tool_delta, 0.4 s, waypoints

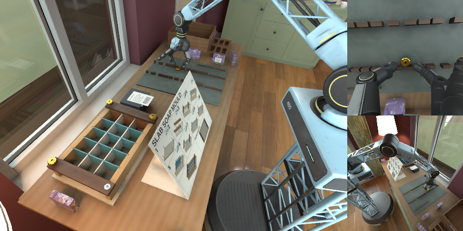R 71 664 1115, -1 100 0, -91 -1 41, 37, tips 0 -32 176, 30 125 157, 0 29 178, -30 123 159. Base. Camera 726, 4 72 70, 100 -6 0

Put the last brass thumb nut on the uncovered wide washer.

R500500533500499503499t500500499i500500500m500500500r500502498 B500500500
